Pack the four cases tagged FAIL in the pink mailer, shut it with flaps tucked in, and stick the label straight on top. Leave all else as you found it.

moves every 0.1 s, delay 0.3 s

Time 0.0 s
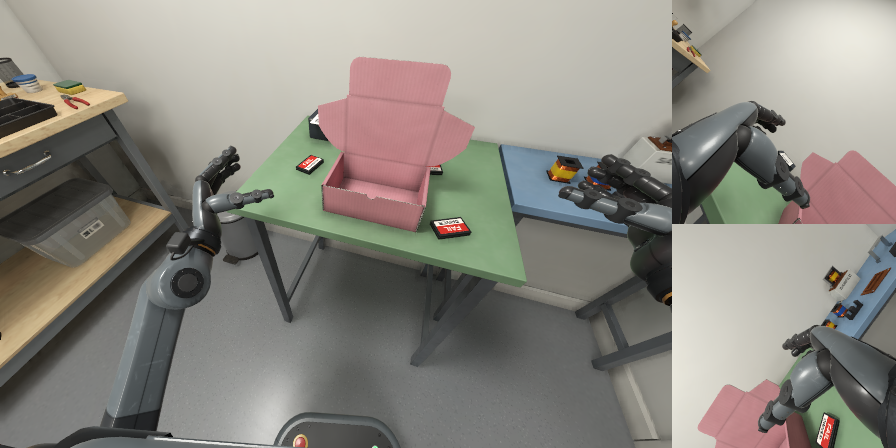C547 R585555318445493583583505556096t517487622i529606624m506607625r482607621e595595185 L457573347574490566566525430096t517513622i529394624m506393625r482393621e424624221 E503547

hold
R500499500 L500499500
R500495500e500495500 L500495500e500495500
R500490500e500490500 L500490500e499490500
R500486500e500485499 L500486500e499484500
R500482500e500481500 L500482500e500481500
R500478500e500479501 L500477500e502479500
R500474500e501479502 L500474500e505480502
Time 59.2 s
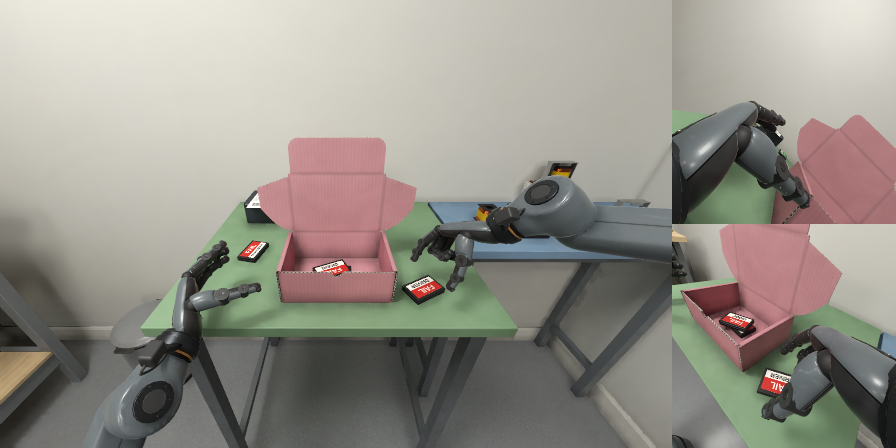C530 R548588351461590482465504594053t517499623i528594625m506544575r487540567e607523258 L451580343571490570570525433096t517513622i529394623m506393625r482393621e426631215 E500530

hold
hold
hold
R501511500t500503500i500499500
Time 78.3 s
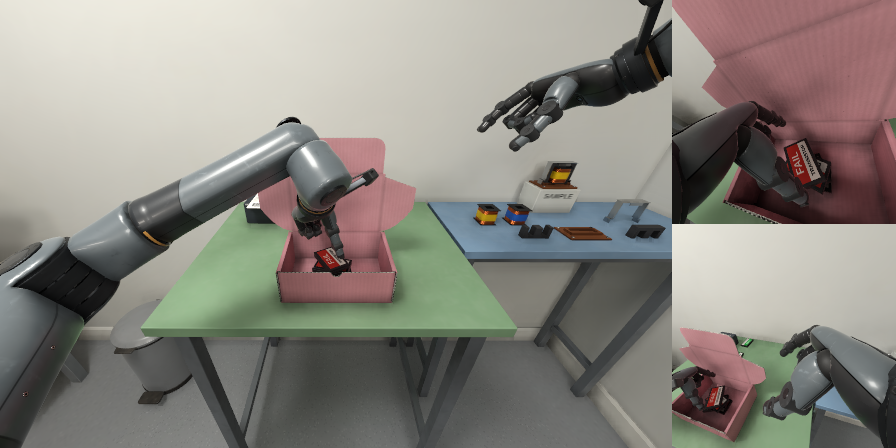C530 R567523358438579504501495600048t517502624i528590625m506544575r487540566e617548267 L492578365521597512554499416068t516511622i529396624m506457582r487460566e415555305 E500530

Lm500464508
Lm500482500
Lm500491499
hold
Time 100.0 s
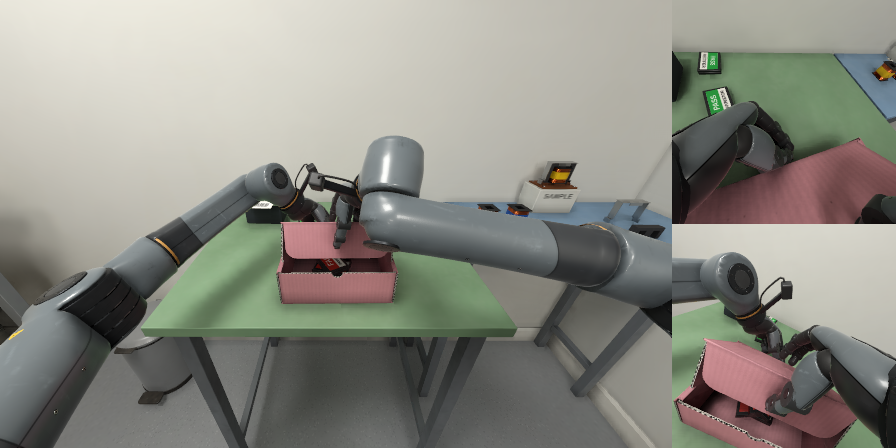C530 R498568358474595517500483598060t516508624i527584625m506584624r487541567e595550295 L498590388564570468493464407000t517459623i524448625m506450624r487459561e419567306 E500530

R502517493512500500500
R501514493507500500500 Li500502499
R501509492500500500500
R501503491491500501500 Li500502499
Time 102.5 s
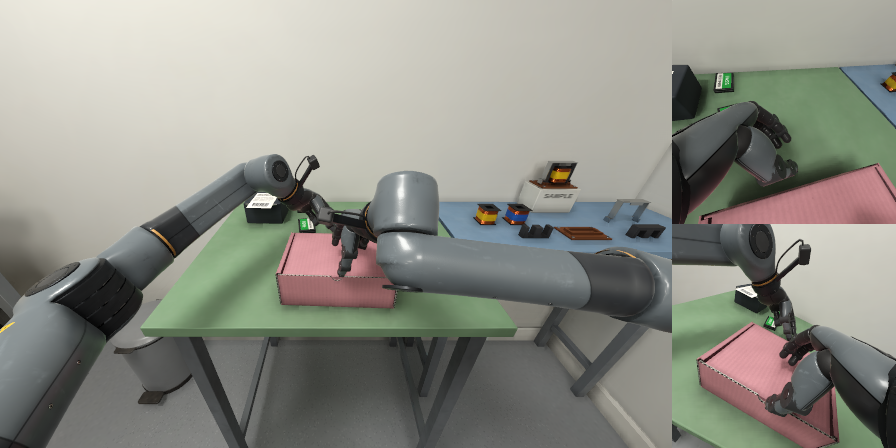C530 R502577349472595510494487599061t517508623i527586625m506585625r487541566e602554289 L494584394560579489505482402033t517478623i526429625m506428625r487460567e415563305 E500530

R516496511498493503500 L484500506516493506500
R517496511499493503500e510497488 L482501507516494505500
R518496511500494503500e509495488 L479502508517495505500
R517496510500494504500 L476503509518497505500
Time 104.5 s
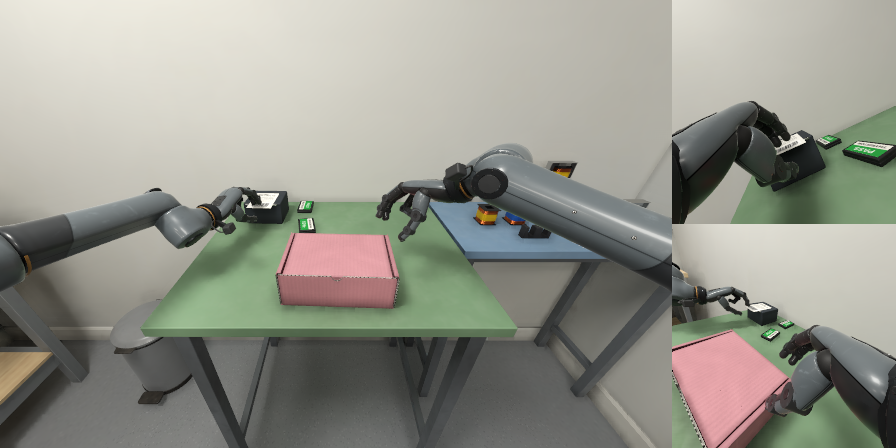C530 R528571366453588494462486591061t517508623i527586625m506586625r487541566e613554276 L438584414537567565497571429034t516479623i526428624m506428625r487460567e390549287 E500530

L499499517
L499500516
L500500516
L500499514
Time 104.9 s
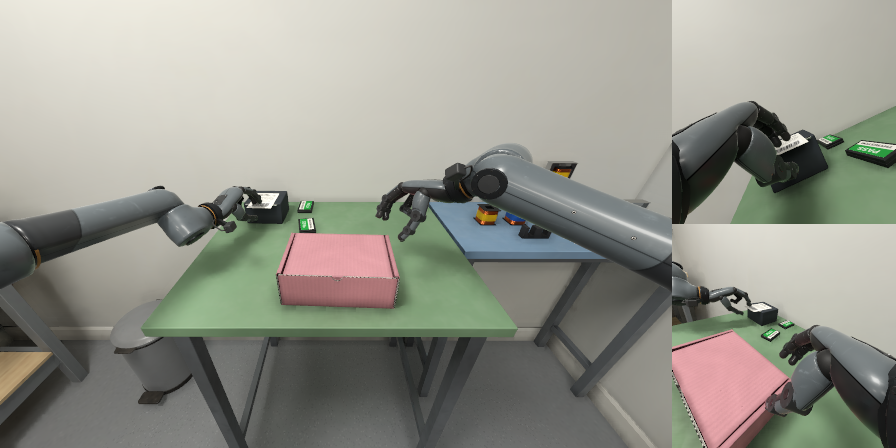C530 R528571366453588494462486591061t517508623i527586625m506586625r487541566e613554276 L438584419537567565497571429034t516479623i526428624m506428625r487460567e395546291 E500530

L500499509
hold
hold
hold
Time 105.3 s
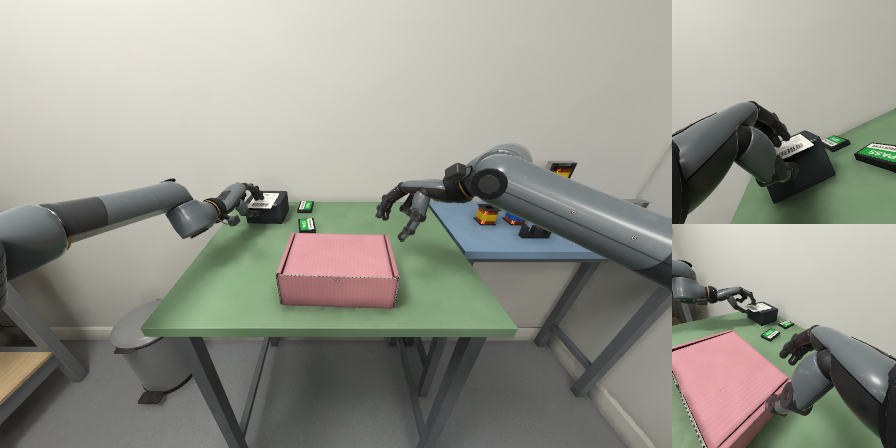C530 R528571366453588494462486591061t517508623i527586625m506586625r487541566e613554276 L437584425537567565497570429034t516479623i526428624m506428625r487460567e401544296 E500530

hold
hold
L500498499t500495500i500504500m500505500
L500496498
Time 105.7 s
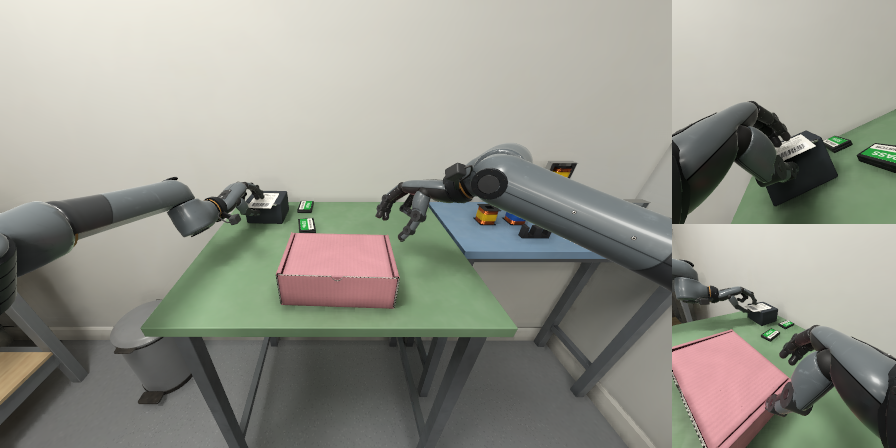C530 R528571366453588494462486591061t517508623i527586625m506586625r487541566e613554276 L437584425537567565497570429034t516479623i526428624m506428625r487460567e401544296 E500530

L500494498i500504500m500505500
L501494499t500496500i500504500m500505500
L500495499t500496500i500504500m500505500
L500496498i500505500m500505500
Lt500496500i500505500m500505500
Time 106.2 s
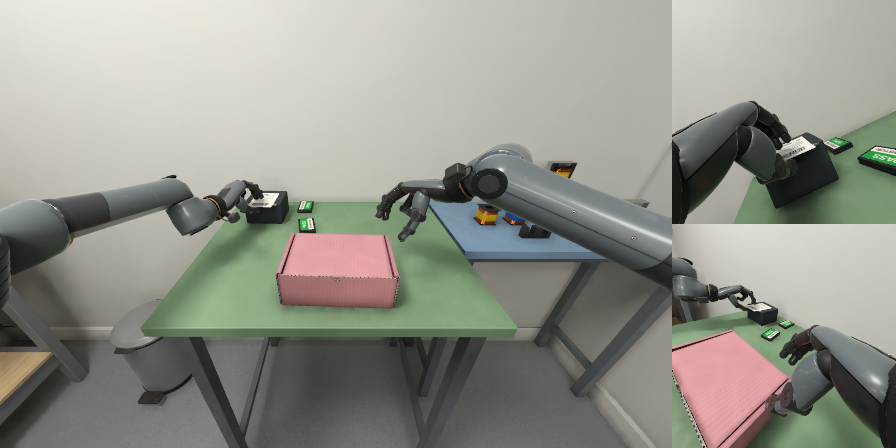C530 R528571366453588494462486591061t517508623i527586625m506586625r487541566e613554276 L438581425537567565497571429022t517473623i525434625m506435625r487460567e401543296 E500530

Lt500496500i500505500m500505500
Lt500496500i500505500m500505500
Lt500496500i500505500m500505500
Lt500496500i500505500m500506500
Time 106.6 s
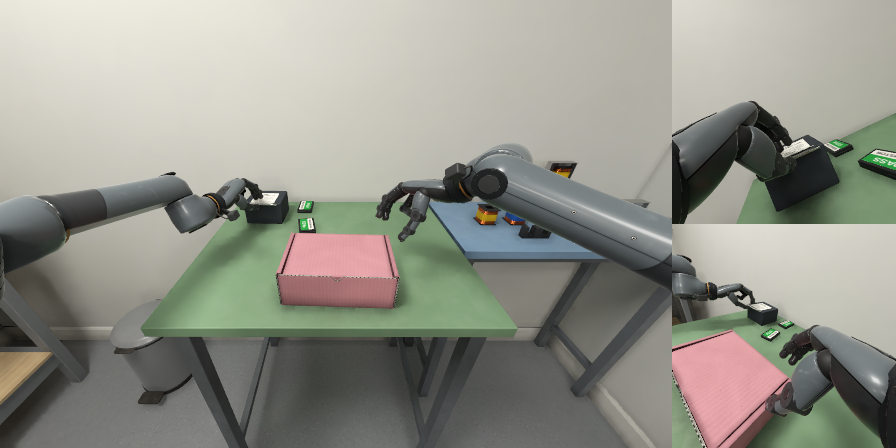C530 R528571366453588494462486591061t517508623i527586625m506586625r487541566e613554277 L438581424537567565497571429013t517469623i525439625m506440625r487460567e401542295 E500530

L500499500t500496500i500505500m500506500
L500495501t500496500i500505500
L500492502t500495500m500501499
L500490502t500494500
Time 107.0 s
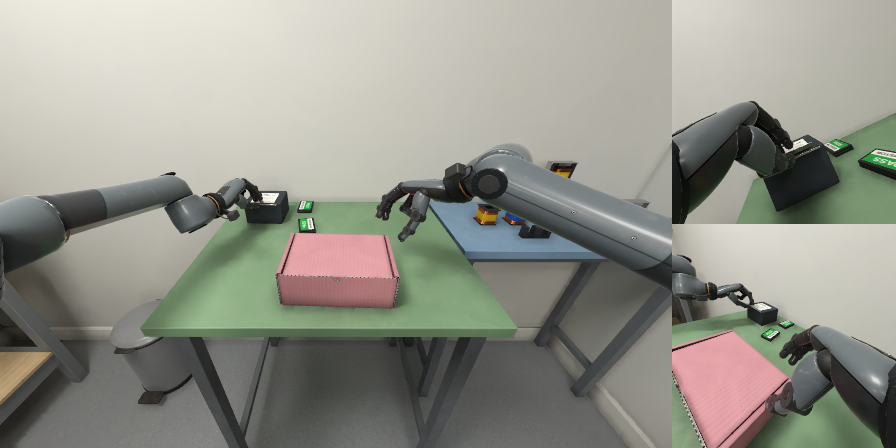C530 R528571366453588494462486591061t517508623i527586625m506586625r487541566e613554276 L438580424537567565497571429002t517464624i524445625m506447625r487460567e401542295 E500530

L500489502t500498500m500503499
L500489504t501495498i500504499m500505499r500500499
L501489506t501491496i499507497m500507497r500500497
L501488507t502487495m500507497
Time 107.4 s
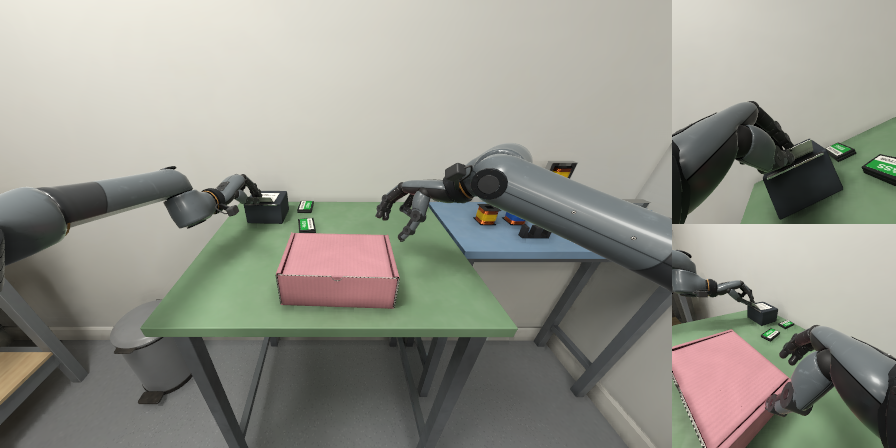C530 R528571366453588494462486591061t517508623i527586625m506586625r487541566e613554277 L437576425537567565497571429000t516462624i524447625m506448625r487460567e403539296 E500530

L500486507t501491497i500504498m500504498r500500497
L500485507r500500497
L500484506r500500497
L500481504r500500497
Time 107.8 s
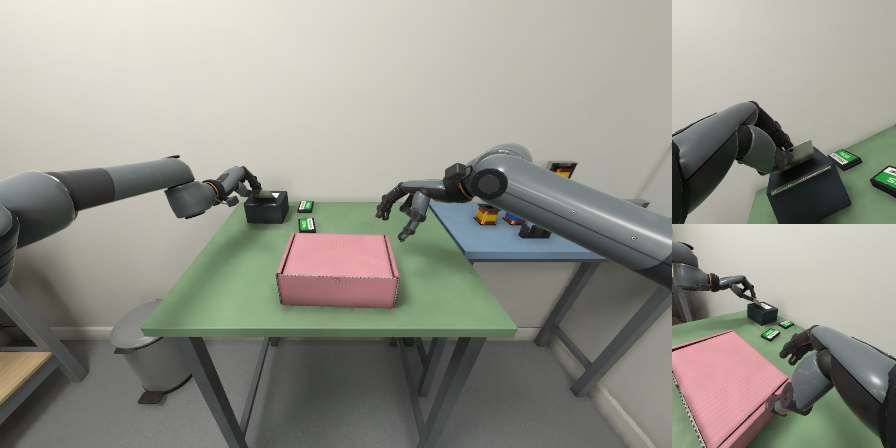C530 R528571366453588494462486591061t517508623i527586625m506586625r487541566e613554276 L438572428537567565497570429000t517462624i524448624m506449625r487460564e407535297 E500530

L500478502r500500497
L500476498
L500478494r500499498
L500486495
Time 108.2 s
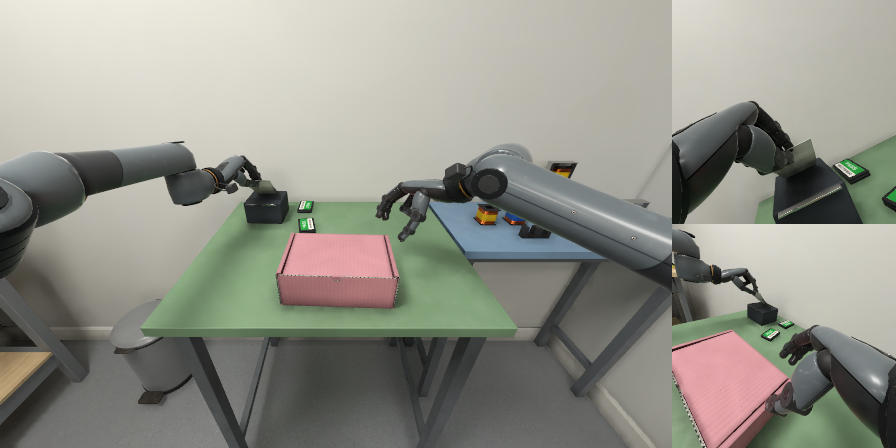C530 R528571366453588494462486591061t517508623i527586625m506586625r487541566e613554276 L438564430537567565497571429000t517462623i524448624m506449625r487460560e412530298 E500530

hold
Lr500499499
hold
Rt500503500i500497500m500497500 L501500498
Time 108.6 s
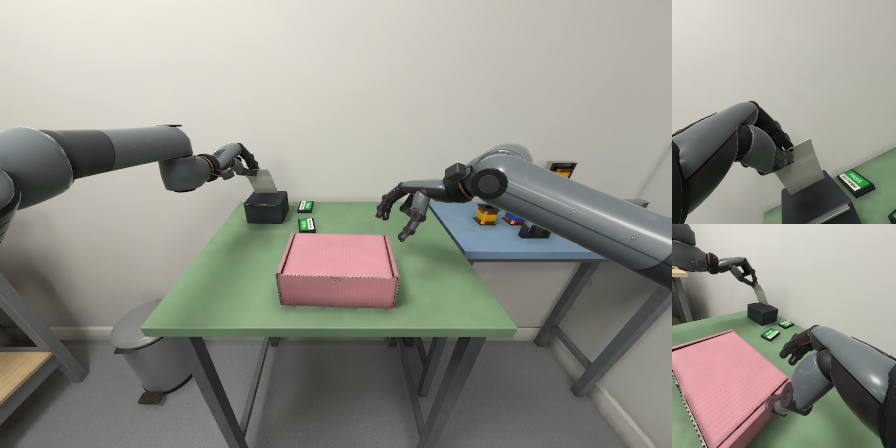C530 R528571367453588494462486591061t517508623i527586625m506586625r487541566e613554277 L438558428537567565497571429000t517462623i524448624m506449625r487459558e413525296 E500530

Rt500509500i499491500m500491500 L510499488
Rt500512500i499488500m500488500 L520499477
Rt500511500i499488500m500488500 L527498470500500501500
Rt500509500i500495500m500494500 L530499466t501490497r500499499
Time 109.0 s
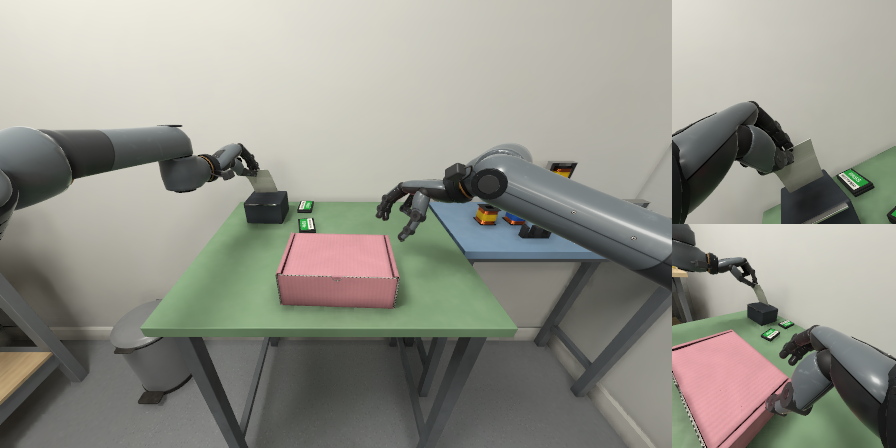C530 R528571366453588494462486591050t517513624i527580625m506580625r487541566e613554276 L441558425537567565497571429000t517462623i524448624m506449625r487458557e411525294 E500530

Rt500502500i500495500m500495500 L531499466500500501500t501489496i500505498m500504497
Rt500502500 L530499466t501488496m500505497
Ri500499500 L530499466
Rt501506499i500497500m500496499r500500499 L531498466500501501500i500506498
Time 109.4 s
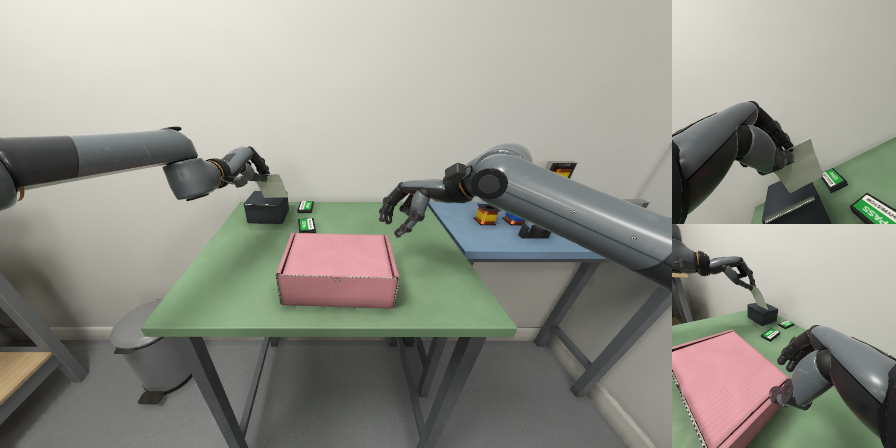C530 R528571366453588494462486591033t517522624i526572625m506571625r487541566e613554277 L451557413535567565497571429000t517461623i524448624m506449624r486457556e398527286 E500530

Rt500501500i500499500m500499500r500500501 L531498466
Rt500505499i500497499m500498499r500500499 L530499467e495498493
Rt500499500i500501500m500502500r500500501 L531500467e498496495
L531498466500500501500
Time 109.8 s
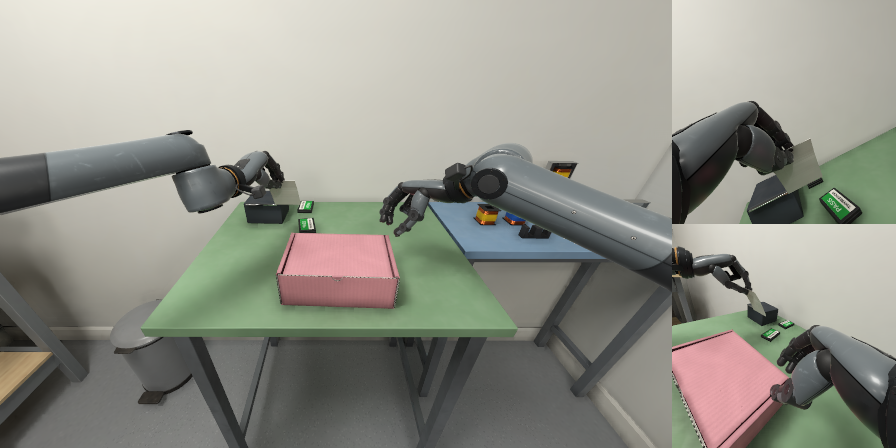C530 R528571366453588494462486591026t517525623i525568625m506567624r487541566e613554276 L464557398535567565496571429000t516461623i524448624m506449624r486457556e391531282 E500530

L530499466
L531499467500500501500
L531500467
L531499467500500501500
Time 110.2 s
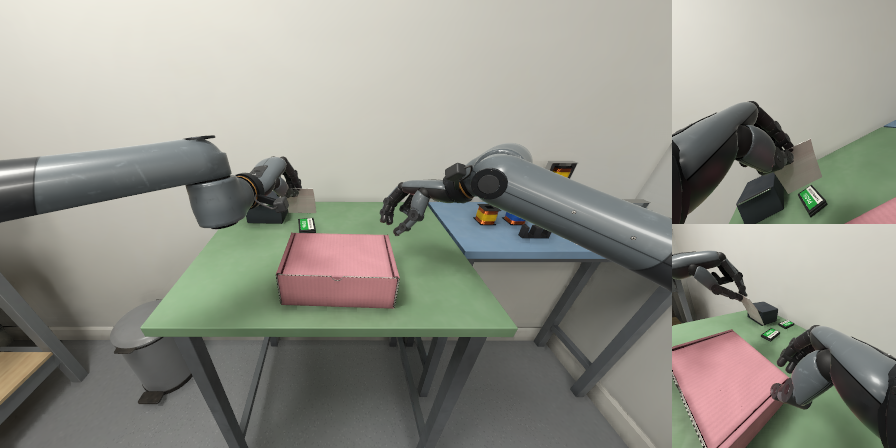C530 R528571366453588494462486591028t517525623i526569625m506569624r487541567e613554277 L479556382534568566495571430000t516461623i524448624m506449624r486457556e390530280 E500530

L530499466
L529499467
L522504474499500501500e510493507
L515509482
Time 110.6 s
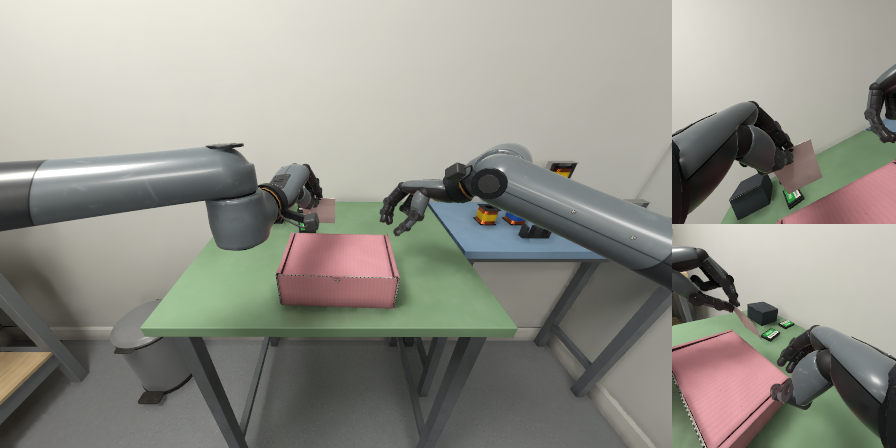C530 R528571366453588494462486591028t517525623i526569625m506569624r487541567e613554277 L492556367533568566495571430000t516461623i524448624m506449624r486457556e393528282 E500530

L507513488497501501500
L502513491496501500500
L499511491495500500500
L499510489494500500500
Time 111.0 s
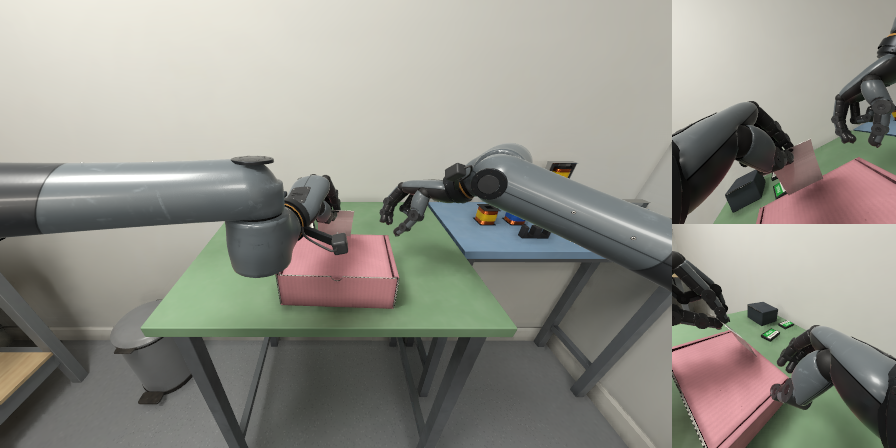C530 R528571366453588494462486591028t517525623i526569625m506569624r487541567e613554276 L497560360533569564494569428000t516461623i524448625m506449624r486457556e396527284 E500530

L500510489494500500500
R498500500 L500511491494500500500
R487503499 L499513493494500501500
R474506499 L499514494495500501500
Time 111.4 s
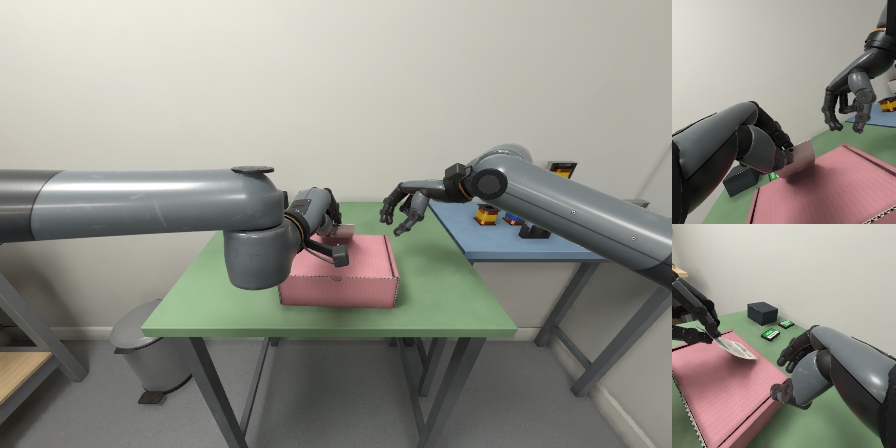C530 R528571367453588494462486591028t517525623i526569625m506569624r487541567e613554277 L497565355533575558494563422000t516461623i524448625m506449624r486457556e395527284 E500530

R467507498 L500514495496500500500
R465506498 L500515496496500500500
R465507498 L500515497496500500500
R467507498500499500500e486502516 L500515498497500500500
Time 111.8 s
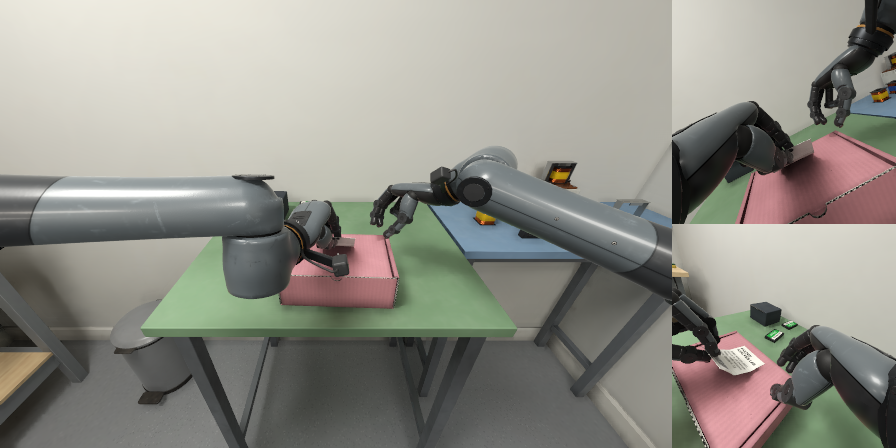C530 R519573366453588494462486591028t517524623i526569625m506569624r487541567e610556281 L497570353532578553493558419000t516461623i524448625m506449624r486457556e395528284 E500530

R473510498 L500509499
R481512499
R490514499
R497512499
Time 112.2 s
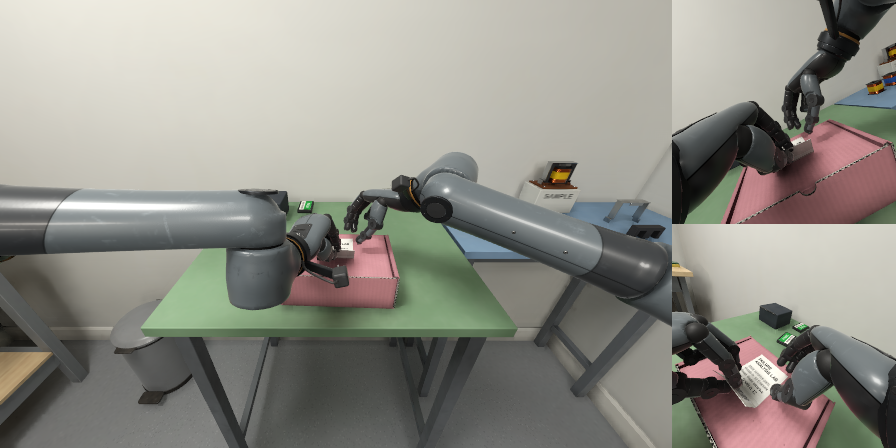C530 R505576365453588493461487591028t517524623i526569625m506569624r487541567e605557287 L497576352532581550494554416000t516461623i524448625m506449624r486457556e395530285 E500530

R500511500
R500510500
R500510500
Rt499500501
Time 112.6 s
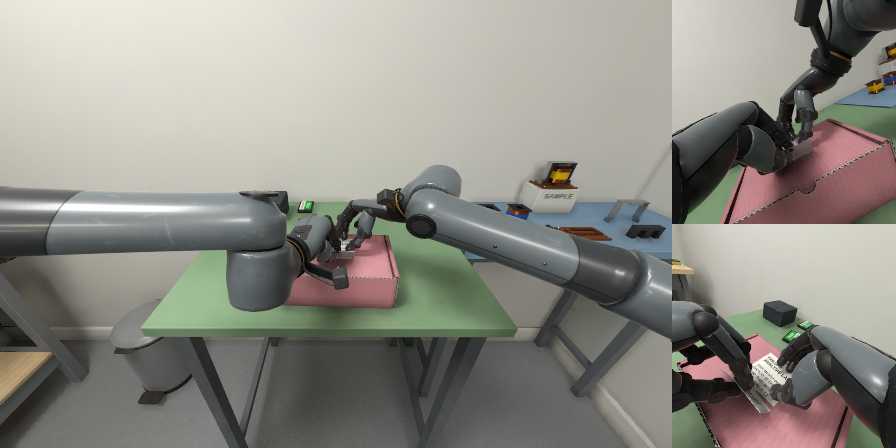C530 R503581365453588494461486591028t518524623i526569625m506569624r487541567e604560288 L497576352532581550493554416000t516461623i524448625m506449624r486457556e395530286 E500530

Rt499501500i500499500m500499500r500500499
Rt499505499i500497499m500497499r500500497
Rt500506499i500496499m500496499 Lt502492497i500505498m500504498
Rr500500497 Lt501497499i500502499m500501499
Rt499503500r500500497 L501499500t500501500i500499500m500499500
Rt499501500r500500497 L501498500t500501500i500498500m500498500
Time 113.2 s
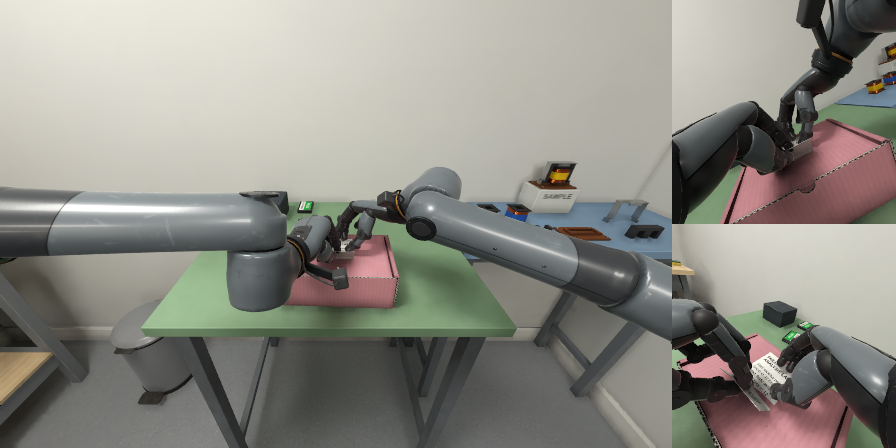C530 R503581365453588494461486591025t518527623i525567624m506569624r487541565e604560289 L497576352532581550493554416000t516461623i524448625m506449624r486457556e395530286 E500530

Rt499499500i500501500m500499501r500500497 L500498500t500502500i500498500m500498500
Rt499498500r500501498 L500498497t500502500i500497500m500497500
Rt499497501i500502501m500500501 L500498494t500505499i501493500m500493500r500501502
Rt499496501r500500501 L499498491t501507499i501491500m500491500r500501505
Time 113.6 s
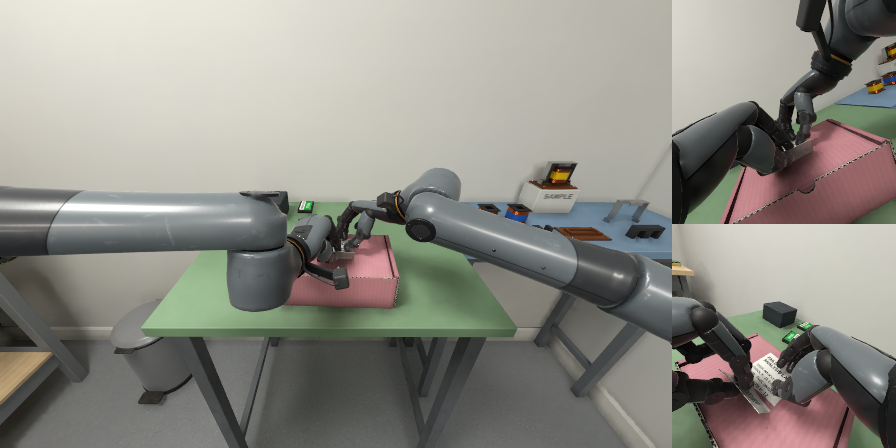C530 R502581365453588494461485591019t518531622i525565624m506568623r487541561e604560288 L497576352532581550493554416000t516463624i524447624m506448624r486457556e395530286 E500530

Rr500499503 L499498490t502506499m500492500r500501505
Ri500501500 L499497489t502504499r500501505
Rm500503502r500500503 L499497489r500501505
Rt497498500 L500498489t501501500r500501505
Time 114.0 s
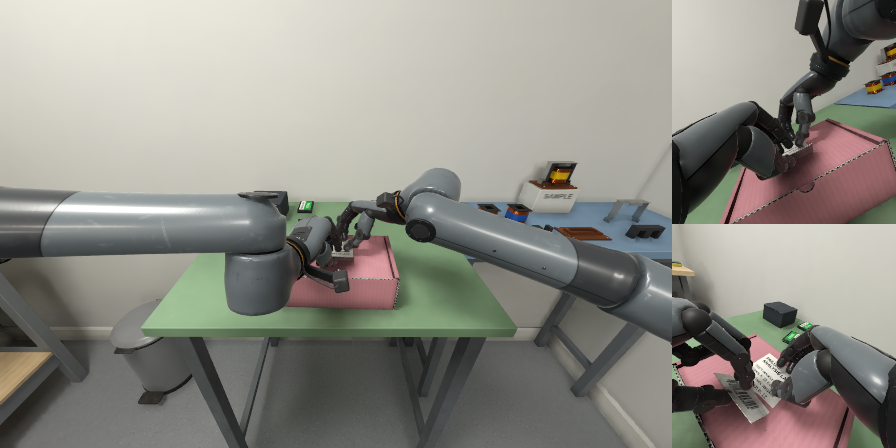C530 R502581365453588494461485591022t520528623i525568625m506566622r487541561e604560288 L497576349532580550493554416017t516472623i525438624m506439624r487458560e395530285 E500530

Rt496497500i500501500m500504502r500500504 L500498490t501500500e499494496
Rm500505502 L499498494t501499500
Rt495497501m500506503
Rt495496501 Lt500499500
